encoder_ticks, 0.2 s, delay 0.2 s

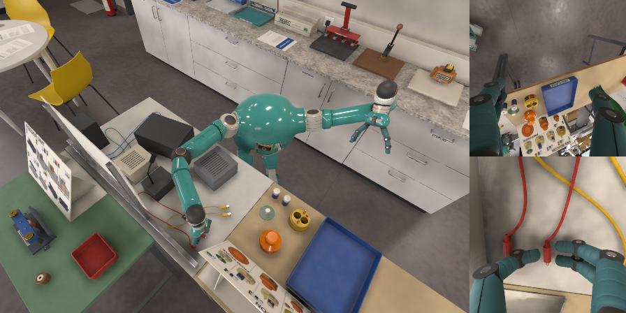R joints 113 76 -72 69 97 -95 -130, 616 -389 869, 0 1 -100, -86 51 0, 20, tips 0 -19 129, 12 18 130, -12 18 130. L joints 142 110 -49 112 -64 115 76, 372 371 1157, 46 -5 -89, 76 55 36, 126, tips 0 75 145, 12 -74 147, -12 -74 147. Torso joints 329. Base. Camera 962 -299 1931, -59 8 -81, 9 100 3
3331,2915,1233,2832,3147,967,571,20,0,-19,129,12,18,130,-12,18,130,3663,3302,1493,3319,1317,3360,2916,126,0,75,145,12,-74,147,-12,-74,147,329,0,0,2048

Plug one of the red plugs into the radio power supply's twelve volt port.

3312,2911,1234,2831,3143,984,549,20,0,-19,129,12,18,130,-12,18,130,3663,3301,1492,3319,1317,3360,2916,126,0,75,145,12,-74,147,-12,-74,147,329,0,0,2048
